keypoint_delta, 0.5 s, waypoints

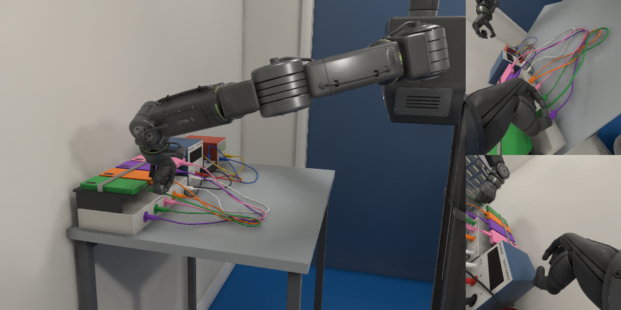R -78 228 1425, -60 77 -20, -63 -61 -48, 6, tips 15 26 90, 15 53 92, 5 37 62, -8 34 56, -18 33 50. L -165 342 997, -20 98 -5, -28 -11 -95, 0, tips 14 -31 91, 16 -45 92, 5 -37 56, -8 -35 51, -18 -34 46. Base. Camera 1255, 0 24 97, 100 -1 0

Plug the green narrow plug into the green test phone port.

R500500500503503502497497498t499500500i499500500m500500500r500500499l500500500 L490499482503503535506496544t501496498i501503498m500500500r500500499l500500499 B500500500
